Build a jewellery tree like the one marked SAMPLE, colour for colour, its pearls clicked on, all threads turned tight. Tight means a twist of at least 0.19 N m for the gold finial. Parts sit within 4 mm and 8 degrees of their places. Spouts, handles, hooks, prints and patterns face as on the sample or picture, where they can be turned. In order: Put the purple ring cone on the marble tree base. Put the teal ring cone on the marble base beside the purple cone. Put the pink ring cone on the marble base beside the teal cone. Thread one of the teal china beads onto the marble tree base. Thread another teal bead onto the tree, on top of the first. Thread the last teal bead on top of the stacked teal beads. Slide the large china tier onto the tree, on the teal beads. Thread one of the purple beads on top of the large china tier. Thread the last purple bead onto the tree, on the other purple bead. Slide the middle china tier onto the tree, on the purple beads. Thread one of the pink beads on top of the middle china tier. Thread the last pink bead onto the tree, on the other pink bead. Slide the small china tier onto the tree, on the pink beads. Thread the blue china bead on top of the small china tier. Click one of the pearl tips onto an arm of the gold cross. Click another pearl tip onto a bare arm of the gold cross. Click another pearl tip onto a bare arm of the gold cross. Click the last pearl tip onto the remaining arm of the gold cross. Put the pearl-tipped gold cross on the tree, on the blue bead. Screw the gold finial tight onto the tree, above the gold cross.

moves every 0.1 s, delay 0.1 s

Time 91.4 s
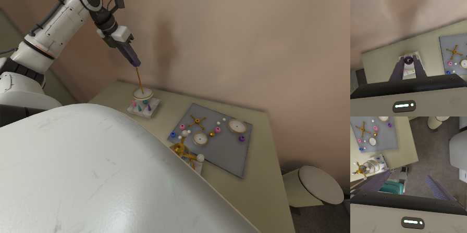C548 R578524244500600500572500430128e591476173 L450566397521590539588500452030e395541319 E545549

L500511500
L500515500
L500524500
L500533500
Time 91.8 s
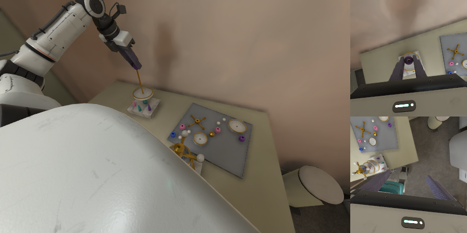C548 R578524244500600500572500430128e591476173 L451570397521590539588500453030e394542318 E545549

L500541500e495511491
L500544500e495510491
L500545500e495508491
L500544500e497506494
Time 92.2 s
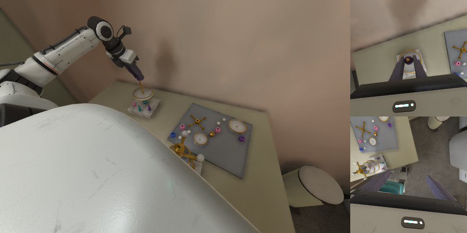C548 R578524244500600500572500430128e591476173 L451590397521590539588500452030e391547313 E545549

L500538500e498503496
L500531500e499502498
L500522500
L500515500500500501510
